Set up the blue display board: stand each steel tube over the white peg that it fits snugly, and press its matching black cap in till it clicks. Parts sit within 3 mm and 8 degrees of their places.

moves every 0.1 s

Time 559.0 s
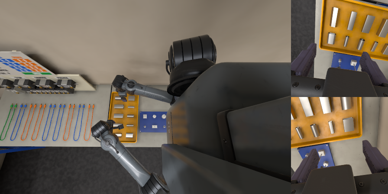C572 R460708320500600500500500600094e546650292 L442703254500600500500500600094e509647192 E410572

hold
R503499499
R507498496
R515496492
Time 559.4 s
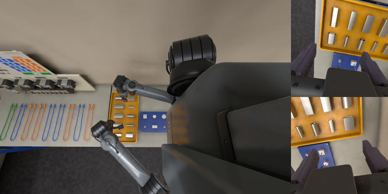C572 R462707319500600500500500600094e547649292 L442703254500600500500500600094e509647192 E410572

R523494488
R531491484
R536490481
R539489480
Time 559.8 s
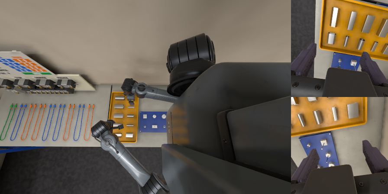C572 R476703312500600500500500600094e561644290 L442703254500600500500500600094e509647192 E410572

R539489480
R539489480
R539489480
R536490481
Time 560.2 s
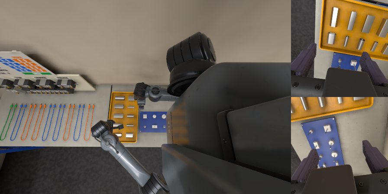C572 R494698303500600500500500600094e581633290 L442703254500600500500500600094e509647192 E410572

R532491483
R524493487
R516495492
R508498495
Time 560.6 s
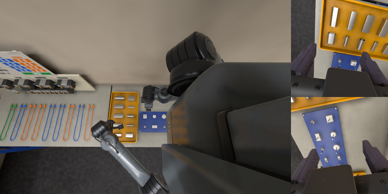C572 R503695298500600500500500600094e592623297 L442703254500600500500500600094e509647192 E410572

hold
hold
R500500500
L500500499
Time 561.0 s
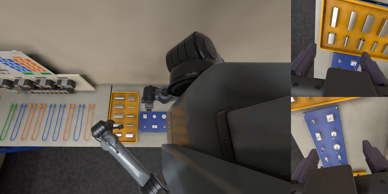C572 R503695298500600500500500600094e592623298 L442703254500600500500500600094e509647192 E410572

L499502497500501501500
L497505492500503502500
L495507486501505503500
L493510480501507505500
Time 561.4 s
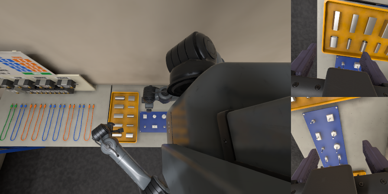C572 R503695298500600500500500600094e592622298 L440706249496600501506499600094e510648189 E410572

L493512476501510506500
L493513471500512507500
L493513467500514507500
L495512463501516508500e508503464
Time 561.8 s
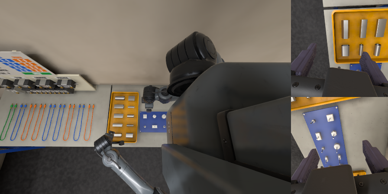C572 R503695298500600500500500600094e592623298 L437711236486599503525500597094e513650178 E410572

L497511460501519508500e509501459
L501510457500521508500e512498457
L505508457501523507500e513495454
L510505456501525506500e513492452
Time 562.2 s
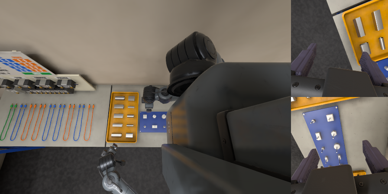C572 R503695298500600500500500600094e592623297 L439715217477597511556504583094e518649158 E410572

L514502455501525505500e513488451
L519501456502523504500e512484450
L519500459504519502500e507480451
L517499462507512499500e501476453
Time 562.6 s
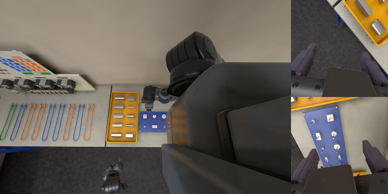C572 R503695298500600500500500600094e592623297 L447715198477595523579505561094e523642136 E410572

L515497463509506496500e497472455
L517495462509503494500e496469457
L520492461509502492500e496466459
L523489461509502490500e496463462
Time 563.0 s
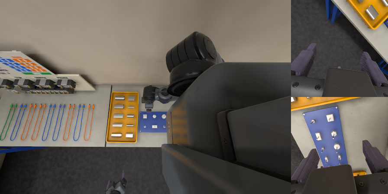C572 R503695298500600500500500600094e592623297 L456712181488592536582489556094e522628116 E410572

L525485462508501488500e496462466
L526482463507500487500e497462470
L526480464507499486500e498463474
L525478465506498486500e499463477
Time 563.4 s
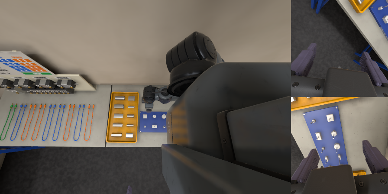C572 R503695298500600500500500600094e592623297 L467704165506588546577467554094e521611102 E410572

L523476468504497487500e499465481
L522476472503497487500e500469485
L520477476503497488500e500472488
L516478479503497490500e500474490
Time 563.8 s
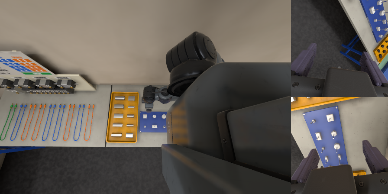C572 R503695298500600500500500600094e592623297 L477693153519584551567451556094e521597095 E410572

L514480482502497491500e500477492
L511484486502497493500e500481494
L508488491501498494500
L505492494500499496500
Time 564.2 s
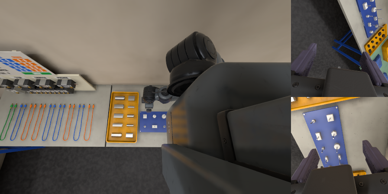C572 R503695298500600500500500600094e592622298 L481687147525581554560444557094e521588092 E410572

L502497497
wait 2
L500500500
hold
B500500499
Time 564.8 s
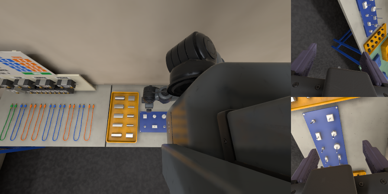C572 R503695298500600500500500600094e592622298 L482686147526580554559443557094e522587092 E410572

B499499493
B497497485
B494495477
B492494470
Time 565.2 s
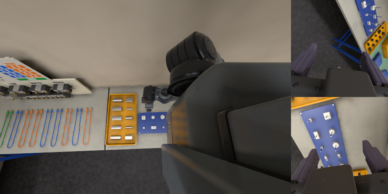C572 R504695299500600500502500600094e593622298 L480685148527580553560443556094e519586093 E410572

B491493462
B490492455
B488491449
B487490443
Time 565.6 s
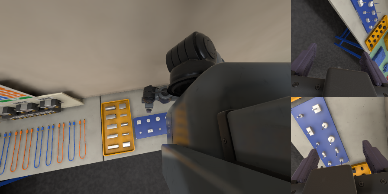C572 R507694300500600500504500600094e594622297 L479685150528580552562443554094e519586092 E410572

B485489437
B484488432
B483488428
B482487425
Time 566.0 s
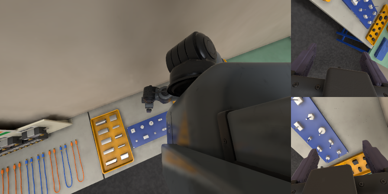C572 R508693299500600500503500600094e594621297 L481684148528580553561443555094e522585091 E410572

B482486422
B481486420
B481486420
B481486419
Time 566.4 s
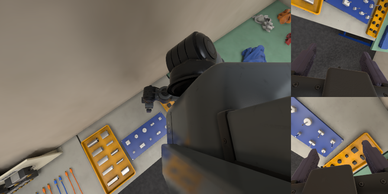C572 R509694301500600500504500600094e595621298 L482685150528580553561443555094e523586093 E410572

B481487420
B481487422
B482487424
B483487426
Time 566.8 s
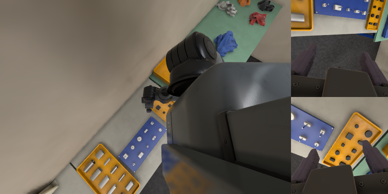C572 R509694297500600500503500600094e595621295 L483685147528580553561443555094e524586089 E410572

B484488430
B485489435
R500500500 B486489440
B487490446
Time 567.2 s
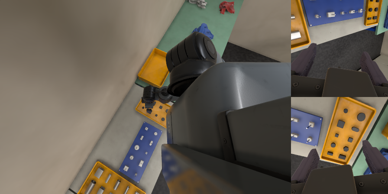C572 R510695296500600500502500600094e599622294 L486686146527580553560443556094e525587090 E410572

B489491452
B491493459
B492494466
B494495474
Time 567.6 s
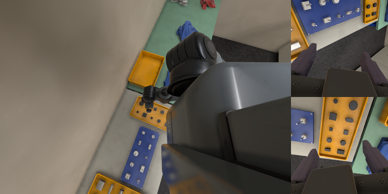C572 R503697302500600500501500600094e592624301 L480688151526580553560443557094e520589096 E410572

B496497482
B498498490
hold
hold
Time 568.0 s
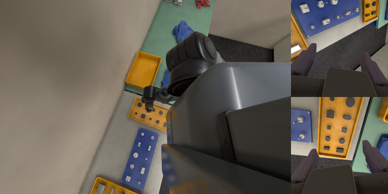C572 R503693296500600500500500600094e592620296 L482684145526580554559443557094e522585090 E410572

hold
hold
hold
R500501500 L500501500
R500505500e500505500 L500505500e500505500
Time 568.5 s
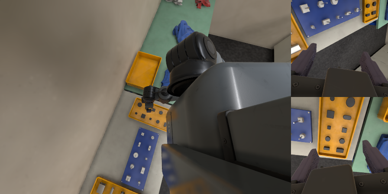C572 R509694301500600500502500600094e598622299 L485685151527580553560443556094e523586095 E410572

R500511500e500511500 L500511500e500511500
R500517500e500517500 L500517500e500517500
R500522500e500520499 L500522500e500522501
R500525500e499521498 L500525500e500525501
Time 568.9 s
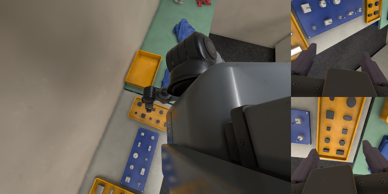C573 R504694298500600500501500600094e593621297 L481685147526580553560443557094e520586092 E410572

R500522500e500520499 L500522500e500522501
R500519500e500520500 L500519500e500519500
R500519500e500520500 L500519500e500519500
R500520500e500520500 L500520500e500520500
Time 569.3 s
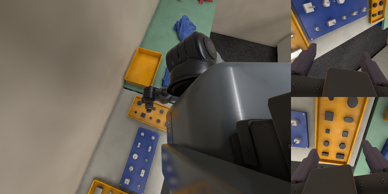C572 R507696301500600500501500600094e595622300 L484687150526580553560443557094e523588095 E410572

R500520500e500520500 L500520500e500520500
R500520500e500520500 L500520500e500520500
R500519500e500520500 L500519500e500519500
R500520500e500520500 L500520500e500520500
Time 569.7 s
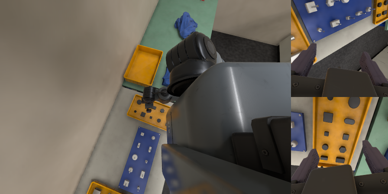C571 R506696306500600500500500600094e594623305 L485687155526580554559443557094e524589100 E410572

R500520500e500520500 L500520500e500520500
R500520500e500520500 L500521500e500520500
R500519500e500520500 L500520500e500520500
R500516500e501519501 L500516500e500517499
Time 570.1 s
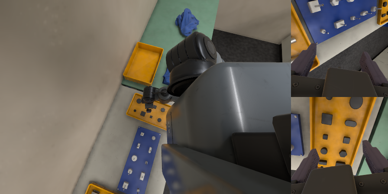C572 R505696299500600500500500600094e594624297 L483688147526580553560443557094e522589093 E410572

R500511500e501516502 L500510500e500511498
Re501508502 L500504500
R500501500
hold
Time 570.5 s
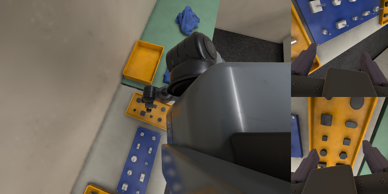C572 R503692300500600500500500600094e592620299 L481683149526581553560443557094e521584094 E410572

hold
hold
E502533
E514532
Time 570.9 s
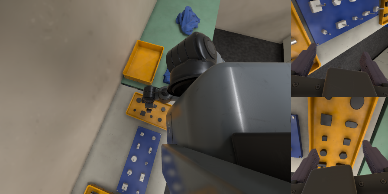C572 R503693300500600500501500600094e592620299 L481684149526580553560443557094e520584094 E410572

E537530
E567526
E597521
E623516
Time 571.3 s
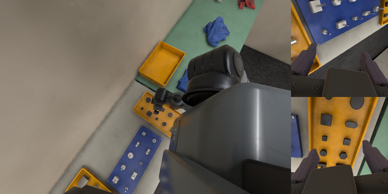C573 R520693293500600500525500597094e606621270 L461684152538580545572443540094e486585089 E428572

E643510
E655505
E659500
E654495
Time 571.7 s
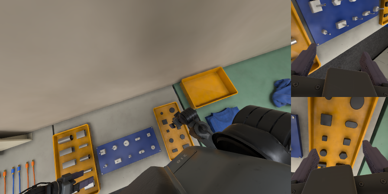C571 R550694266500600500579500561094e604622195 L417685191558580512581443488094e398586126 E467572

E640491
E618489
E591490
E558494
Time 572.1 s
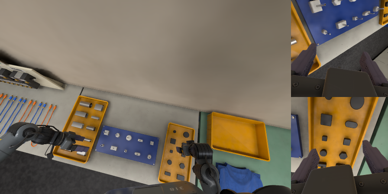C569 R560693239500600500599500510094e569621150 L408684245556580480563443447094e357585200 E496569

hold
hold
hold
hold
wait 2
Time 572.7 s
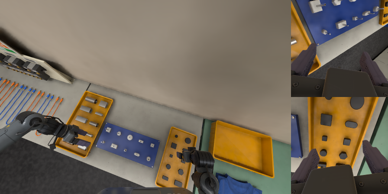C569 R560694232500600500600500500094e560621143 L409685254554580474557443441094e354585214 E500569

L500501500500501501500
L499505500501505504500
L497510500503509507500
L495517500504512509500
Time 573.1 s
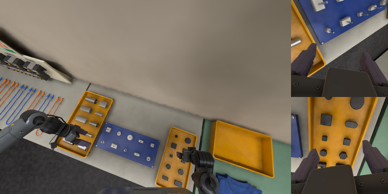C569 R560694232500600500600500500094e560621143 L408688254545585472555449434094e355588215 E500569

L494523500504514511500
L493527501505514512500
L492528502505514512472
L491527502504514512500e509517512
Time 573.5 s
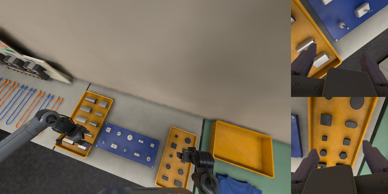C569 R560694232500600500600500500094e560621143 L404700254523593471547463420094e359598218 E500569

L490527503505515512500e509514513
L489527504505515512500
L488526503505514512500
L487520504505514512500
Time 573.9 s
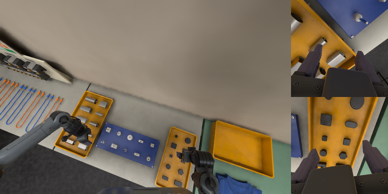C569 R560694232500600500600500500094e560621143 L399711256500597475532477408066e363605223 E500569

L486513504505514512500
L486506505505514512500
L487502505505514512500
L488500505505514512500
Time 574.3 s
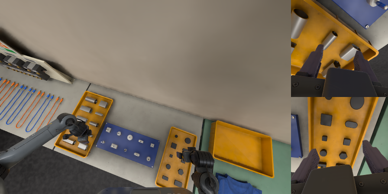C569 R560694232500600500600500500094e560621143 L393714258477596485515488402066e365608224 E500569

L489499504504514512500
L490499504504514512500
L492499505505514512500
L493499504505514512500
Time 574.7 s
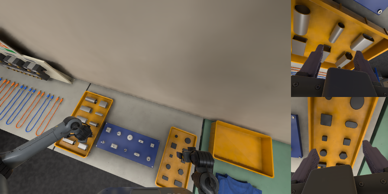C569 R560694232500600500600500500094e560621143 L389713260458591498495496400066e366609224 E500569

L493499503505515512500
L495501503504515511500
L496503503504514511500
L497504503504511510500
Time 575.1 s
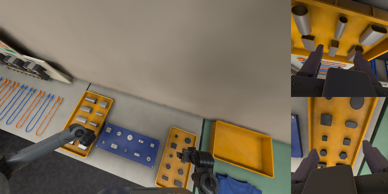C569 R560694232500600500600500500094e560621143 L387714261445582515473499404066e366610224 E500569

L498504502503508507500
L499502501502505504500
hold
hold
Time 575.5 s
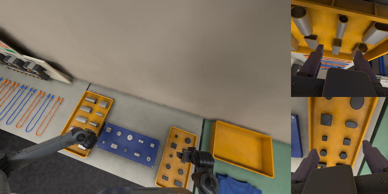C569 R560694232500600500600500500094e560621143 L387715262441578520468500405066e366609226 E500569

hold
L502510502500500499470
L503521504
L503527503
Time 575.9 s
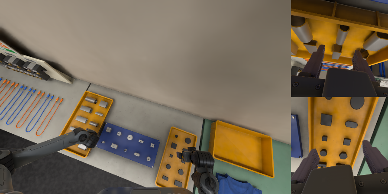C569 R560694232500600500600500500094e560621143 L387720263442579520468500405060e368610229 E500569

L502528501
L500522500
L500513500
L500506500
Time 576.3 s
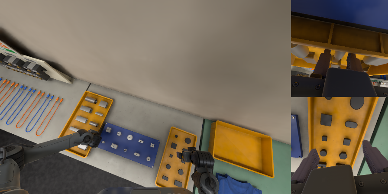C569 R560694232500600500600500500094e560621143 L387729263442579520468500405036e372614233 E500569

hold
hold
L500500500500500500464
L500500500
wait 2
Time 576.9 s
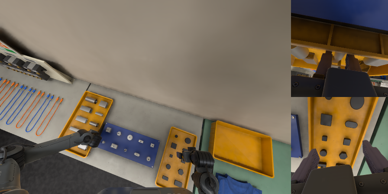C569 R560694232500600500600500500094e560621143 L387730263442579520468500405023e372614233 E500569

hold
hold
hold
hold
L501494500501499498500
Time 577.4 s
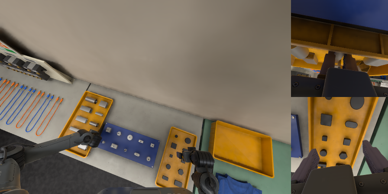C569 R560694232500600500600500500094e560621143 L388729263442579520468500405021e372614233 E500569

L501486500502497496500
L500474499503494493500
L502465498505491489500
L503461498507489487500
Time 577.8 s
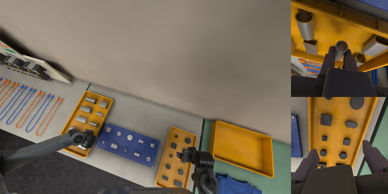C569 R560694232500600500600500500094e560621143 L388717262451585520479510403021e365606227 E500569

L505462499507489487500
L507471498506490487500
L508482497506490487500
L509492496507489487500
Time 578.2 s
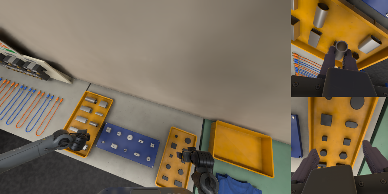C569 R560694232500600500600500500094e559621143 L392705261466591522498523403021e357593221 E500569

L510498496507489486500
L511501495507490486500
L512501494507490486500
L514500493507490486500
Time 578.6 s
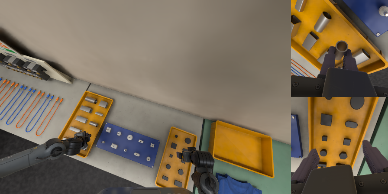C569 R560694232500600500600500500094e560621143 L397706259481594527520531407021e355587216 E500569

L514500493507489487500
L515500492507489487500
L516499492507490487500
L517499491507490486500
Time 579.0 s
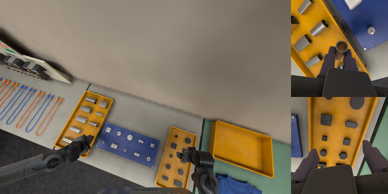C569 R560694232500600500600500500094e560621143 L404705255495594535541534415021e354584213 E500569

L517500491507490486500
L516500491507489487500
L516499492506489487500
L515499493506490486500
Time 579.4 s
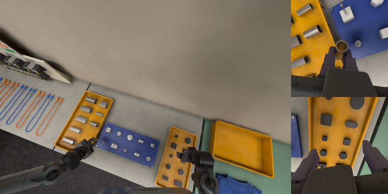C569 R560694232500600500600500500094e560621143 L411705252508589544561531427021e354586210 E500569

L513499494507490486500
L511499495507489487500
L511499495507489487500
L510498496507490487500
